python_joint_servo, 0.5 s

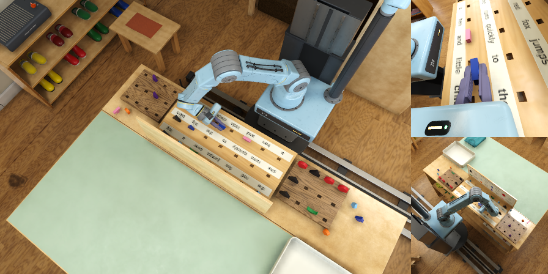R joints 34 46 -14 111 10 109 -24, 403 -161 40, -1 91 -41, 100 1 -1, 11. Torso joints 391. Base. Camera 863 173 1342, -27 -26 -93, -57 82 -6
arm.servo_j([0.587, 0.809, -0.252, 1.931, 0.181, 1.902, -0.427])
arm.gripper.move(0.011)
torso.move(0.391)
base.move(0.000, 0.000, 0.000)

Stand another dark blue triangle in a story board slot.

arm.servo_j([0.592, 0.829, -0.246, 1.925, 0.187, 1.898, -0.436])
arm.gripper.move(0.000)
